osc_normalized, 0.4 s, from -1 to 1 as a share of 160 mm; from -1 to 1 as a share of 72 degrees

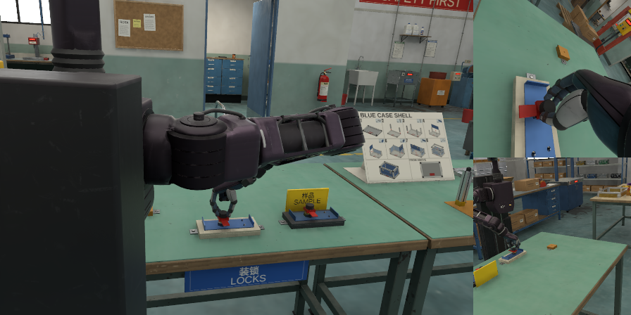R 468 -189 57, 0 -1 -100, 36 93 -1, 17, tips 12 25 104, 21 54 105, 5 54 105, -8 33 51, -18 33 46. Base. Camera -447 -227 504, 95 1 -30, 3 -100 5

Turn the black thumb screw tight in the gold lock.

[-0.005, 0.006, -0.006, 0.000, -0.002, -0.352, 0.96, 0.000, 0.000, 0.000, 0.000, 0.000, 0.000, 0.000, 0.000, 0.000, 0.001, -0.001, -0.014, 0.001, 0.007, -0.018, 0.000, 0.000, 0.000]
